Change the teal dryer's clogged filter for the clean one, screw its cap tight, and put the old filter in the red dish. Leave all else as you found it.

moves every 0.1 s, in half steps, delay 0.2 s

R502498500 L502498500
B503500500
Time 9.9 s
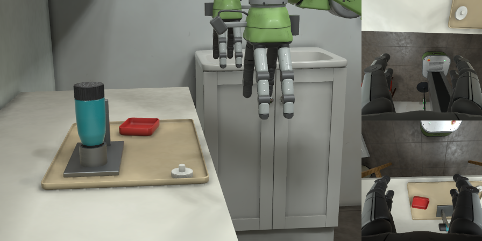C516 R524555578500600500505500400126t518426647i518574647m482574647r482426647e596520578 L529555463500600500495500600126t518574647i518426647m482426647r482574647e601520474

B512501500
B524502500
B535502500
B543502500
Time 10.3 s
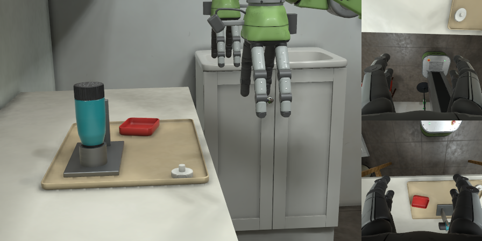C516 R520554578499600500505500400126t518426647i518574647m482574647r482426647e590520577 L526554462499600500495500600126t518574647i518426647m482426647r482574647e595520474

B548503500
B549503500
B547503500
B541503500
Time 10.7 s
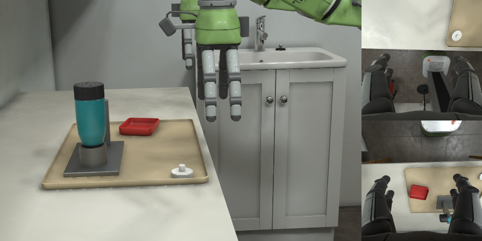C516 R498556576500600500505500400126t518426647i518574647m482574647r482426647e570520575 L503555460500600500495500600126t518574647i518426647m482426647r482574647e575520472

B533502500
B523501500
B511500500
hold
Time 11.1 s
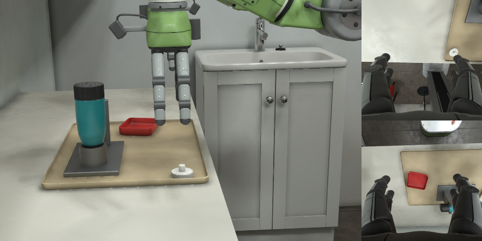C516 R483555574500600500505500400126t518426647i518574647m482574647r482426647e556520574 L489555458500600500495500600126t518574647i518426647m482426647r482574647e561520470

hold
hold
hold
hold
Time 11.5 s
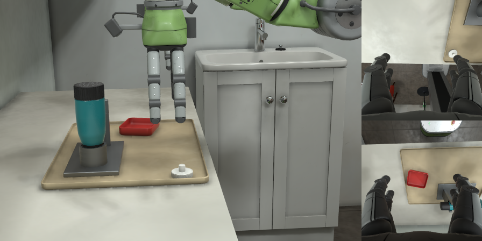C516 R484555574500600500505500400126t518426647i518574647m482574647r482426647e555520574 L490555459500600500495500600126t518574647i518426647m482426647r482574647e560520470

L496502500
hold
hold
hold
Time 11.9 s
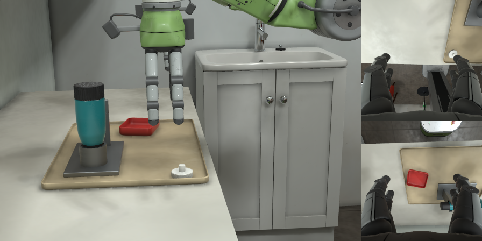C516 R482555574500600500505500400126t518426647i518574647m482574647r482426647e555520574 L488555458500600500495500600126t518574647i518426647m482426647r482574647e560520470

R496496502500500506500t500501500i500499500m500499500r500501500 L494496512504486502500t500499500i500501500m500501500r500499500
R482496501500500512500t500507500i500494500m500494500r500506500 L477494527508468504500t500493500i500507500m500507500r500493500
R464494503499502520500t500512500i500488500m500488500r500512500 L460492549514444504500t500488500i500512500m500512500r500488500
R452490506499502526500t500511500i500489500m500489500r500511500e488534502 L446488566520424503500t500489500i500511500m500511500r500489500e480504503
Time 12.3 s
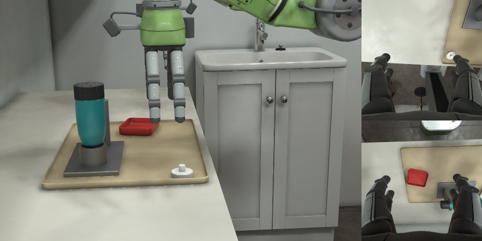C516 R481555574496600500505500400126t518429647i518571647m482571647r482429647e554522574 L486554461498600503484497599126t518571647i518429647m482429647r482571647e558521470

R448490506499502532500t500508499i500490499m500490499r500510499 L437484578524412501500t500491500i500511500m500511500r500489500
R446488506499502534500t500506500i500489500m500489500r500511500e496534502 L435482582528406499500t500494500i500511500m500511500r500489500e466508505
R446486504499502534500t500505500i500489500m500489500r500511500 L433480582530406497500t500496500i500511500m500511500r500489500
R452488504499502532500t500506500i500488500m500488500r500512500 L433482584534406491500t500495500i500504500m500504500r500496500
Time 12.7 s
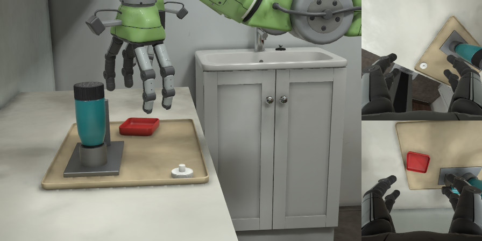C516 R468553575474597499503500400099t518442647i518556647m482556647r482444647e552530574 L473552478492598516429483568098t518558647i518444647m482444647r482556647e549521472

R462492503499502524500t500507500i500489500m500489500r500511500 L433482584536406487500t500493500i500504500m500504500r500496500
R476494501499502516500t500508500i500489500m500489500r500511500 L433484582537408485500t500496500i500501500m500501500r500499500
R490496502t500508500i500488500m500488500r500512500 L435484578537414483500t500496501i500514500m500514500r500487500
Rt500509500i500488500m500488500r500512500 L443484572537422481500t500501500i500501500m500501500r500499500
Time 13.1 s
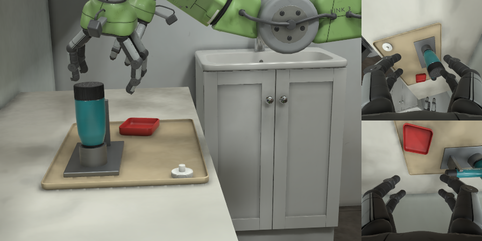C516 R459551576457590499501500400077t518450647i518543647m482543647r482457647e551535574 L457548496484593532402483501085t518551647i518450647m482450647r482550647e535527475

R504498500500500502500t500509500i500488500m500488500r500512500 L458486555531442485500t500499500i500501500m500501500r500499500
Rt500509500i500488500m500488500r500512500 L475490535520462491500t500498499i500496499m500496499r500504499
Rt500512500i500487500m500487500r500513500 L489494518510480496500r500502500
Rt500512500i500494500m500494500r500506500 Lr500501500
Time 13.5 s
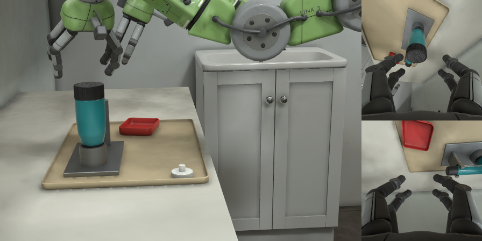C516 R459551576456590499501500400051t518461647i518528647m482528647r482472647e552536574 L447546509478588543411499455080t518550647i518453647m482453647r482547647e528528478

Rt500512500i500494500m500494500r500506500 L500500500t500499500i500499500m500499500
Rt500512500
Rt500506498i500487496m500487496r500513496
Rt500502500i500499500m500499500r500501500
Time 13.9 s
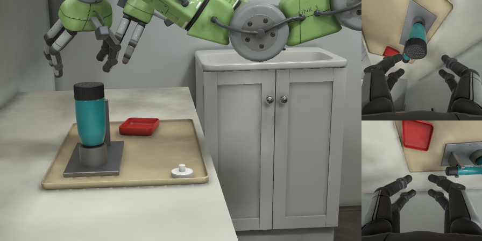C516 R459551576456590499501500400027t518477647i518520647m482520647r482480647e552536574 L446546510477587543412500453080t518548647i518452646m482452646r482548647e528529478

Rt500503499i500497499m500497499r500503499
R504498500t500511497i500489496m500489496r500511496 L504498496
Rt500502501i500503501m500503501r500497501
hold
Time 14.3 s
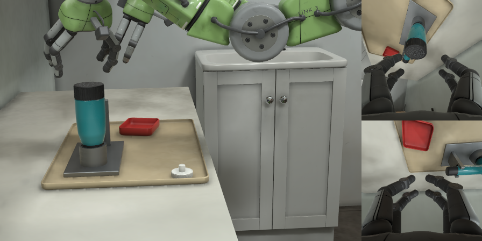C516 R459551576456590499501500400013t518483645i518512645m482512645r482488645e552536575 L446546509477587543412500453080t518548647i518452646m482452646r482548647e529529478

hold
Rt500498500 L506506504500502500500t500497500i500503500m500503500r500498500
L510516510502504500500t500495500i500505500m500505500r500495500
L513532514502504500500i500505500m500505500
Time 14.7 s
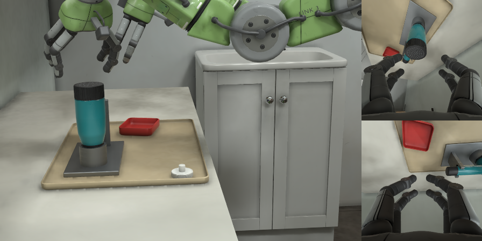C516 R459551576456590499501500400020t518482647i518518647m482518647r482482647e552536575 L447546509477587544412500453079t518547647i518452646m482452646r482548647e529529478

L515542517500506500500t500497500i500505500m500505500r500495500
L512544512500508500500t500498500i500504500m500504500
L506540506500506500500t500490499i500515499m500515499r500486499
R502498498 L504530502500504500500t500496500i500504500m500504500r500496500
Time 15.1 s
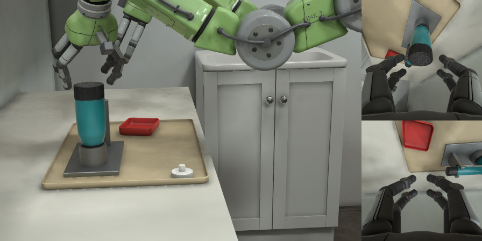C516 R459551576456590499501500400021t518481646i518518647m482518647r482482647e552536575 L449555513479587545410500457068t518542647i518458646m482458646r482542647e532534479

L504518500t500493500i500506500m500506500r500493500
Lt500491500i500504500m500504500r500495500
L502500498t500490500r500495500
Lt500501500i500504500m500504500r500495500
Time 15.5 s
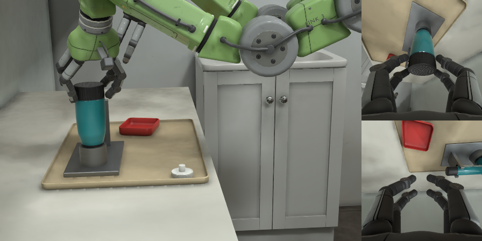C516 R459551576456590499501500400021t518481646i518518647m482518647r482482647e552536574 L449559513480587546409501459050t518533647i518467646m482467646r482534647e533535479

Lt500499500i500501500m500501500r500499500
Lt500487497i500517497m500517497r500483496
Lt500475492i500531490m500531490r500468489
L502498500t500469488i500540483m500540483r500459482
hold
Lt500472489r500462483
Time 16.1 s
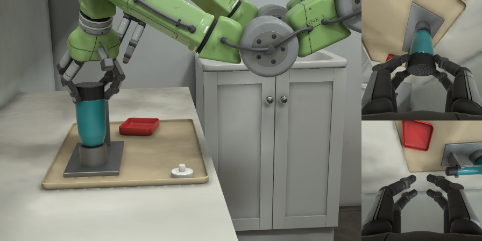C516 R459551576456590499501500400021t518481646i518518647m482518647r482482647e552536574 L449560513480587545409500459043t519529646i518470646m482470646r482529646e533535479

Lt499473490i500538484m500538484r500463484
hold
hold
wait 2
L504496502
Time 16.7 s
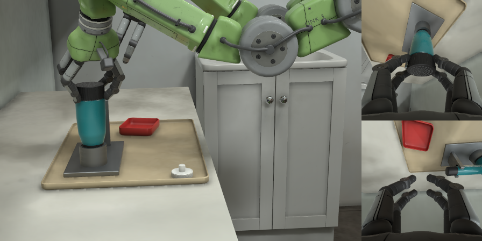C516 R459551576456590499501500400021t518481646i518518647m482518647r482482647e552536574 L449560513480587545409500459043t519529646i518470646m482470646r482529646e533535479

hold
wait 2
L504496500502480500500
L506496502502458500500
L508496504502436500500
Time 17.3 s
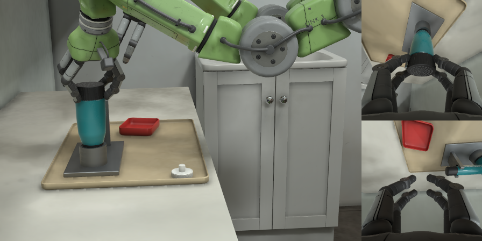C516 R459551576456590499501500400021t518481646i518518647m482518647r482482647e552536574 L449560513479587544410500457043t519529646i518470646m482470646r482529646e534536480

L508496504502418500500
L506496506502412502500
L504496506500410502500
L504496506500410500500
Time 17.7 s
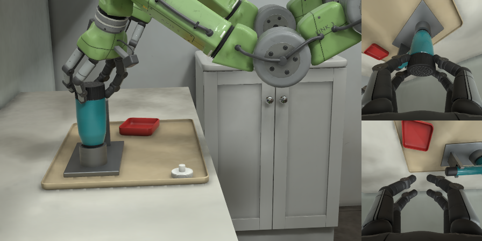C516 R459551576456590499501500400021t518481646i518518647m482518647r482482647e552536574 L450559513460587529442500418043t518529646i518470646m482470646r482529646e543543484

L502496506502410500500
L502496506502412502500
L500496506500412502500
L500496506500410500500
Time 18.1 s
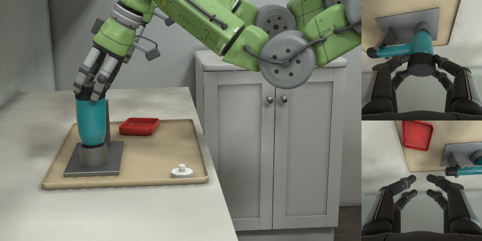C516 R459551576456590499501500400021t518481646i518518647m482518647r482482647e552536574 L450559514451587497506500400042t519529646i518470646m482470646r482529646e544542493

L498496506500410500500
L498496506500412500500
L498496504498414502500t500474491i500537485m500537485r500464485
L498496502498428502500
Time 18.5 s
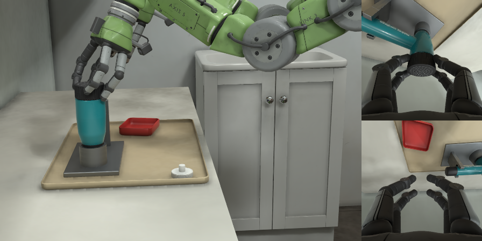C516 R459551576456590499501500400021t518481646i518518647m482518647r482482647e552536574 L450559514463587468566500425042t519529646i518470646m482470646r482529646e535532503

L500496502500446500500t500480494i500529490m500529490r500472490
L502496500500470500500t500493499i500510498m500510498r500490498
Lt499500500i500499500m500499500r500500501
Lt499501500m500499500r500501500
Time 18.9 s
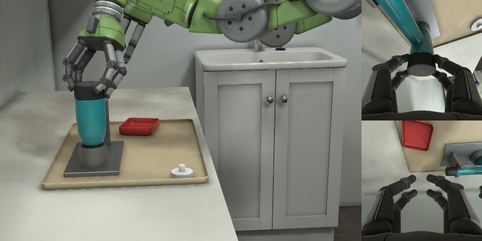C516 R459551576456590499501500400021t518481646i518518647m482518647r482482647e552536574 L449559515482587454594500465043t519529646i518470646m482470646r482529646e527522508

Lt500501499i500499500m500499500r500501499
Lt500502499i500498500m500499500r500501499
L502498498500504500500t500505500i500495500m500495500r500505500
L504498498500524500500t500507501i500492501m500492500r500508500
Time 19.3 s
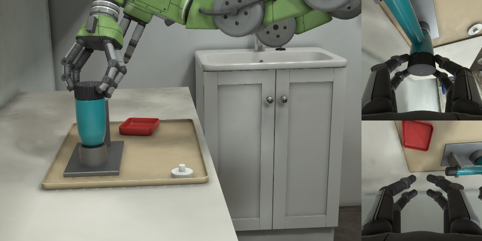C516 R459551576456590499501500400021t518481646i518518647m482518647r482482647e552536574 L449559515483587453594500466048t519532646i518468646m482468647r482532647e527522508

L506498496500548500500i500494501r500508500
L508498494500574500500i500497500m500497500r500504500
L508498490500592500500r500501500
L508500490500600500500
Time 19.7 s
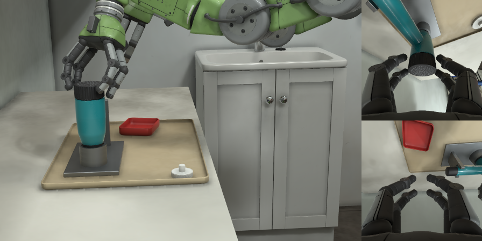C516 R459551576456590499501500400021t518481646i518518647m482518647r482482647e552536575 L449559515472587459582500443062t519539647i518461647m482461647r482540647e534531504

L504500490500602500500
L502500490500602500500
L502500492500602500500
L500498494502602500500
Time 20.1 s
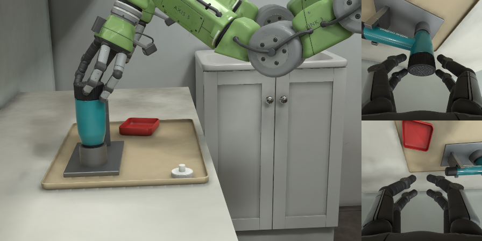C516 R459551576456590499501500400021t518481646i518518647m482518647r482482647e552536574 L450559514452587490520500402062t519539647i518461646m482461647r482540647e543542492

L498498492502602500500
L498498492500602500500
L498498494500600500500t500497500i500503500m500503500r500497500
L498498496502584500500t500491500i500508500m500508500r500492500
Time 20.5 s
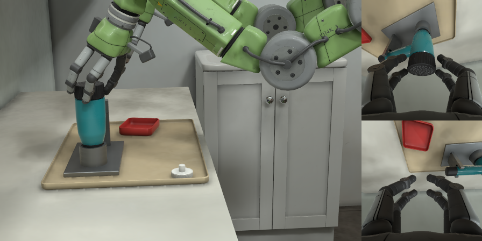C516 R459551576456590499501500400021t518481646i518518647m482518647r482482647e552536574 L449559513459587527446500416062t519539647i518461646m482461647r482540647e541541483

L498498498502562500500t500488500i500512500m500512500r500488500
L502498500500534502500t500497500i500504500m500504500r500496500
L504498500500512502500t500489497i500517496m500517496r500483496
L504498500500502500500t500478492i500531489m500531489r500470489
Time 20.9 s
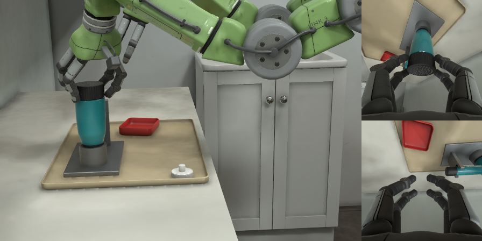C516 R459551576456590499501500400021t518481646i518518647m482518647r482482647e552536574 L449559513479587545410501457047t519531647i518468647m482468647r482532647e533535479

R504498500 Lt500470488i500539483m500540483r500461483
Li500538484r500462484
L502496500500496500500t499473490
L504496500500480500500
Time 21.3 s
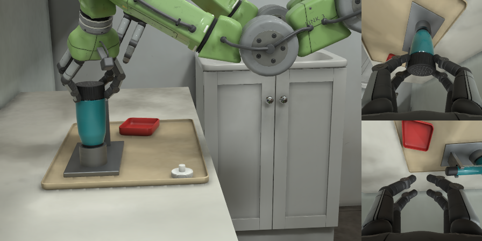C516 R459551576456590499501500400021t518481646i518518647m482518647r482482647e552536574 L449559513480587545409500459043t519529646i518470646m482470646r482530646e533535479

L506496500502458500500
L508496502502436500500
L508496504500420500500
L506496506500414502500
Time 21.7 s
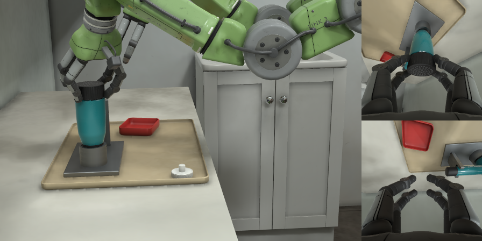C516 R459551576456590499501500400021t518481646i518518647m482518647r482482647e552536574 L449559513471587540420501440043t519529646i518470646m482470646r482529646e538539481

L506496506500412502500
L504496506502412500500
L502496506502412500500
L502496506500412500500
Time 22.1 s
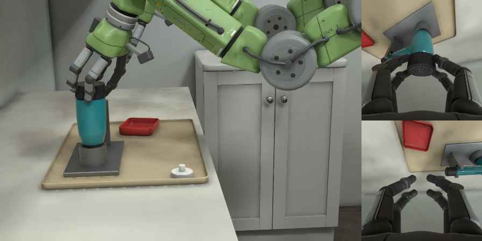C516 R459551576456590499501500400021t518481646i518518647m482518647r482482647e552536574 L450559514452587513472500404043t519529646i518470646m482470646r482529646e544543488

L500496506500412500500
L500496506500410502500
L500496506500410502500
L498496504500412500500
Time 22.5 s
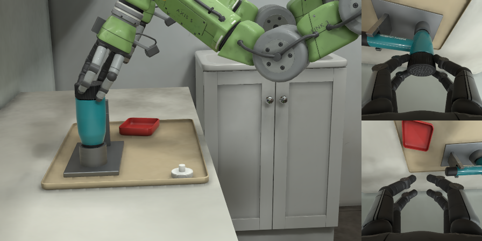C516 R459551576456590499501500400021t518481646i518518647m482518647r482482647e552536574 L450559514454587481538500408043t519529646i518470646m482471646r482529646e540538498

L498496504500416500500
L498496502500430500500
L500496500500446500500
L502496500500470500500
